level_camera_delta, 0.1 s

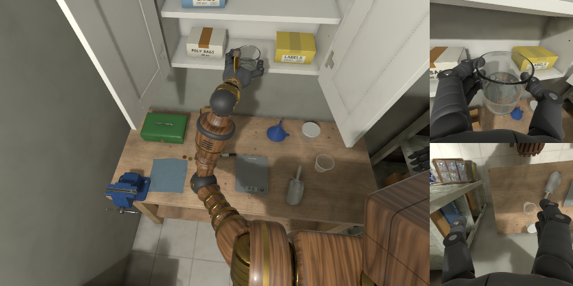R 725 696 330, 0 100 0, -99 0 11, 126, tips 0 -75 145, 23 74 147, 0 74 147, -23 74 147. L 97 519 644, 37 14 92, 93 0 -37, 65, tips 0 46 145, 23 -37 147, 0 -37 147, -23 -37 147. Camera 1145, -2 85 52, 100 2 0

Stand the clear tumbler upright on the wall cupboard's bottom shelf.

R500500500 L504499526500500500485t500470494i500519497m500519497r500519497
